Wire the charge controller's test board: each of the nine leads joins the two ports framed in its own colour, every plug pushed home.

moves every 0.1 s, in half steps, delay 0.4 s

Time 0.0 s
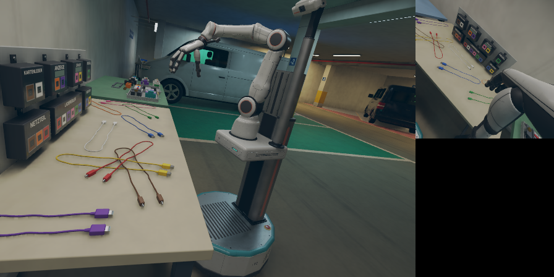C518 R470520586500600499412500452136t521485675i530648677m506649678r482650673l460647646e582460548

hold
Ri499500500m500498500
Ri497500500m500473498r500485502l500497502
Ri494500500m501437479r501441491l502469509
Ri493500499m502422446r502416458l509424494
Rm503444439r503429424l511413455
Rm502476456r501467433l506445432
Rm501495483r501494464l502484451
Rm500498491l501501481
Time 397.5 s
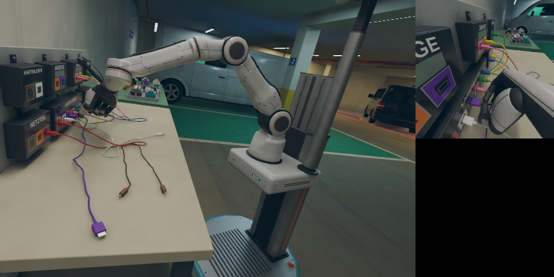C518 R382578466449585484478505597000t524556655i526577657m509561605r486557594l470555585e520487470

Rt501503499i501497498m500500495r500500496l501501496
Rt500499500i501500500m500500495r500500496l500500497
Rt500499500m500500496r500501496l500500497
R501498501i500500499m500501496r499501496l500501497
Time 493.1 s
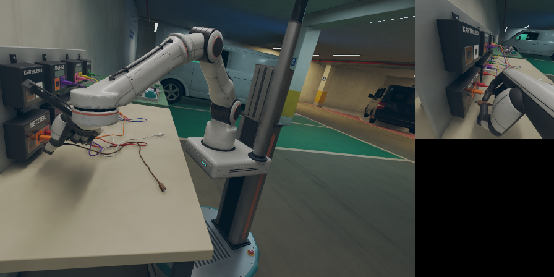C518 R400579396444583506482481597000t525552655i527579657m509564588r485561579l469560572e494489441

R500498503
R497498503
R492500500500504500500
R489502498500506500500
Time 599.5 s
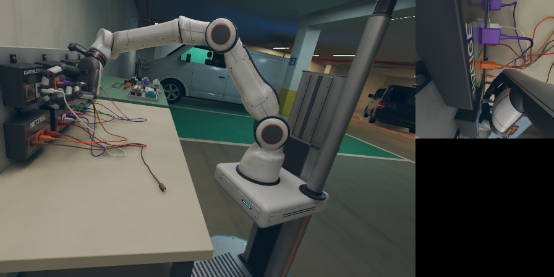C518 R388542404469507405514599503000t521556653i526581658m509564590r485561580l469559573e507480446

Ri499501500r500500502
Ri500499501
Rr500500499
hold
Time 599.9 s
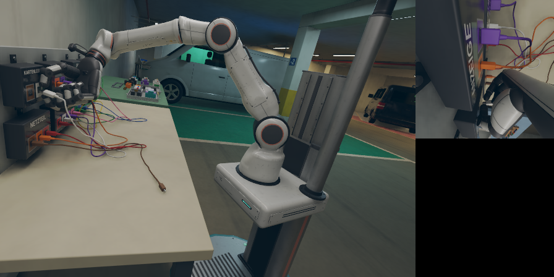C518 R388543405469508405515599503005t525548654i525586656m509561604r486557593l470556583e507480446

hold
hold
Rt501500501
R508498500500500503500t500494501i499505500
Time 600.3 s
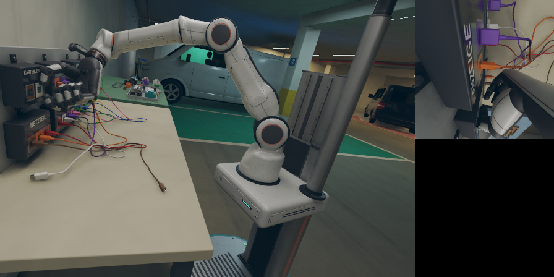C518 R388542405469508405515599503007t524546654i525587657m509561605r486557594l470555585e507480446

R518496501500502511500i499505499
R527492498499504521500t500495500
R532492495501506528500t500499499
R535496489507508534500t500501499
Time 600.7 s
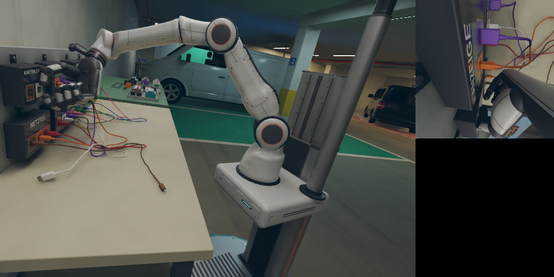C518 R388542405469508405515599503007t524546655i525587657m509561605r486557594l470555585e507480446

R536498485511510535500
R538502480515510536500
R535506478519512535500
R535510475525512535500
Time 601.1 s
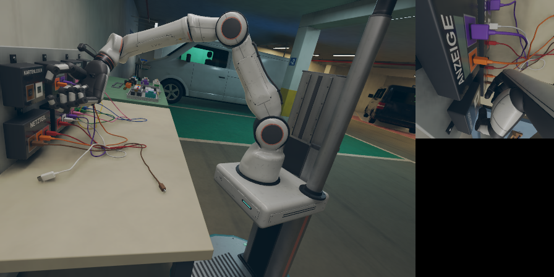C518 R393541404465502406497600503015t524540655i524592656m509561605r486557594l470555585e520471444

R535512472528512532500
R532514472532510527500
R530518471535510524500
R530522471536508520500
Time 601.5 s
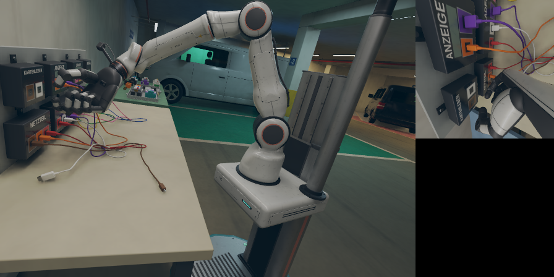C518 R400543400457503410470594517014t524541654i524592656m509561605r486557594l470555585e535463439

R529526469539506514500
R527528468543504513500
R524532468547500511500
R523536467550498508500
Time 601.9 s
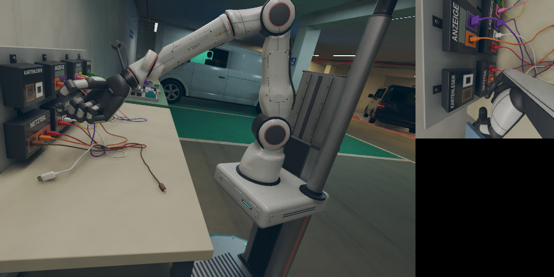C518 R405547395450513414455580539014t524541654i524592656m509561605r486557594l470555585e545461436

R522542465554496507500
R522548465554496504500
R520552464552498500500
R519554465552500494500
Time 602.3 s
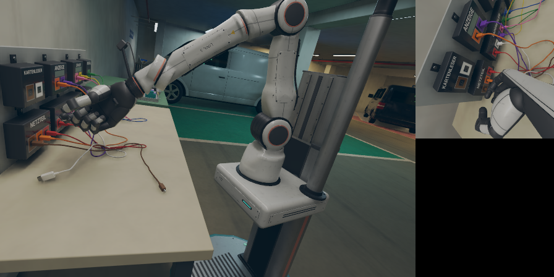C518 R411555389446535423449558563014t524542654i524592656m509561605r486557594l470555585e551460433

R516558468553500487500
R511554474546500486500
R505540483534502488500
R501524490521502492500
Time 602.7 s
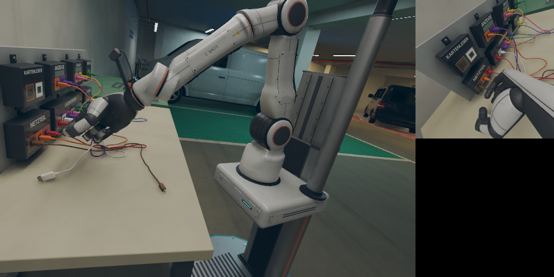C518 R417568382447565445445523580014t524542654i524592656m509561605r486557594l470555585e545461426

R500512497511500497500
R500504500
hold
hold
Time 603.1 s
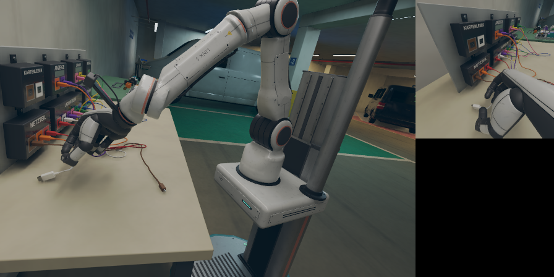C518 R419579378453582468447503585014t524542654i524592656m509561605r486557594l470555585e538464419

R500498503
hold
hold
hold
hold
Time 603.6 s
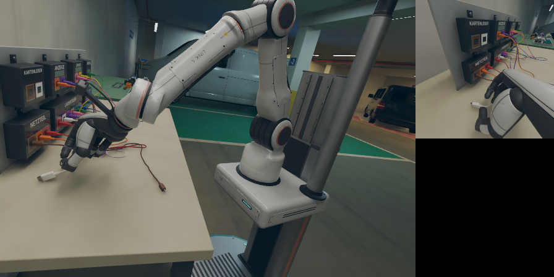C518 R419581378455585472447500585014t524542654i524592656m509561605r486557594l470555585e536465416

hold
R500498503
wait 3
R493504502507506490500
R487508499514512480500t501506498i501494498m500500498r500500498l501500498
R486512495516512474500t500502500i500498500m499500501r499500500l501500500
R487512496516512474500t500505498i501495498m499500500r500500499l500500499
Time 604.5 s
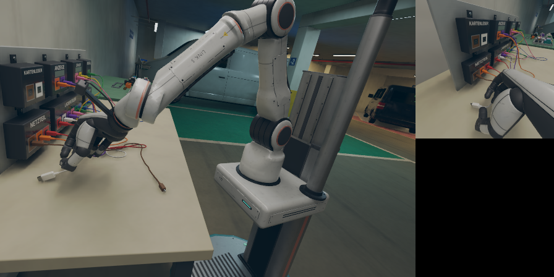C518 R419581378455585472447500585014t524542654i524592656m509561605r486557594l470555585e536465417

R486512498515514475500t501512496i502489496m500501497r500500497l500501497
R486514498515512478500t500499500i500499500m500501501r500500501l500500501
R489524498510506487500t501504499i501494499m500501498r500500499l501500499
R492532500t499492503i498507503m500500503r500500503l500500502
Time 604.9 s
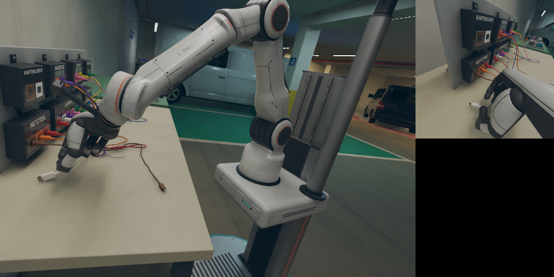C518 R417583378466593483454499589009t525545654i525589656m509561604r486557593l470555584e528471410

R496528502500500500500r500500501l500500501
R499520501
R501510501i500502501
hold
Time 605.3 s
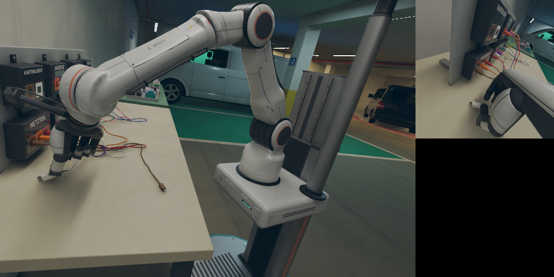C518 R415587378478597494460497592003t525549652i526584654m509562604r486557593l470555583e521476406

R501498501
hold
hold
hold
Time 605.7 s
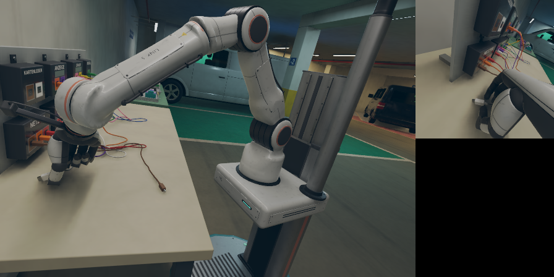C518 R414592378478597494460497592010t524544654i525589656m509562605r486557594l469555584e519478404

R500498500
R497498497t500504501i500497500
Rt500506500i500495500
Ri500495500
Ri500495500
Rt500502500i501495500
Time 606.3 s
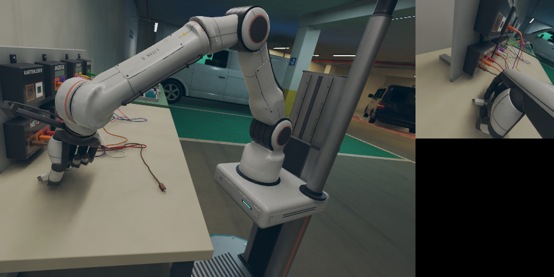C518 R414592377478597494460497592010t524544654i525589657m509562605r486557594l469555584e518478404

Ri501495500
Rt500502501i501495500
Rt500503500i500495500
Rt500503498i500496497
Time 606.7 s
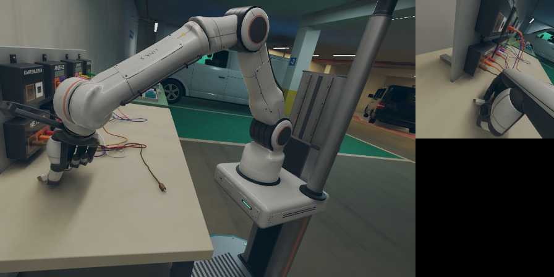C518 R414592377478597494460497592001t524550654i525583657m509562605r486557594l469555584e518479404

Rt502510494i502490493m500500496r500501496l501501497
Rt502516491i503484489m500499495r500500496l501501496
Rt502517491i503484490r500500496
Rt502518492i503483491m500500495r500500496l501501496
